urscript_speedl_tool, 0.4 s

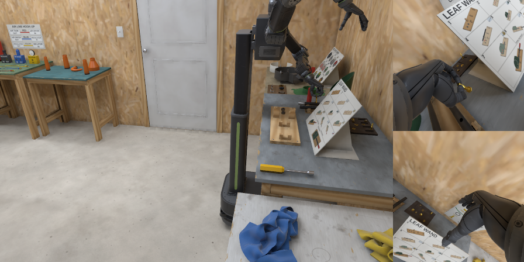R 740 177 1455, 0 100 0, 97 0 -24, 81, tips 13 -10 103, 18 89 104, 3 90 105, -11 90 102, -24 88 86. L 714 593 1657, 3 96 -29, -77 21 61, 0, tips 16 -29 90, 17 -44 92, 5 -37 53, -9 -36 47, -18 -35 42. Base. Camera 1595, -1 43 90, 100 3 0

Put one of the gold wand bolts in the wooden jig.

speedl(in_tool([0.000, 0.000, 0.000, 0.00, 0.00, 0.00]), a=5) # right
rq_move(0) # right
set_thumb([0.000, 0.000, 0.000]) # right
set_index([0.000, 0.000, 0.000]) # right
set_middle([0.000, 0.000, 0.000]) # right
set_ring([0.000, 0.000, 0.000]) # right
set_little([0.000, 0.000, 0.000]) # right
speedl(in_tool([0.074, 0.211, -0.013, -0.12, -0.20, 0.08]), a=5) # left
rq_move(255) # left
set_thumb([0.000, 0.000, 0.000]) # left
set_index([0.000, 0.000, 0.000]) # left
set_middle([0.000, 0.000, 0.000]) # left
set_ring([0.000, 0.000, 0.000]) # left
set_little([0.000, 0.000, 0.000]) # left
set_base([0.000, 0.000, 0.000])
